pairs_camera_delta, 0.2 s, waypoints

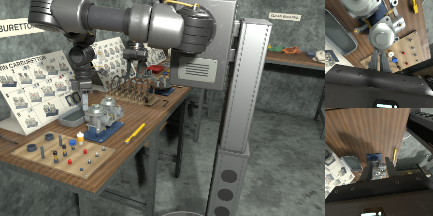R -142 -158 1293, -14 99 7, 97 15 -18, 36. L -309 -6 1070, -6 92 40, 41 39 -83, 8. Base. Camera 1428, 6 -92 -40

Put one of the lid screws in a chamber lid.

R: position x=+0 y=+0 z=+0 | L: position x=-1 y=+7 z=+3 grip=-8
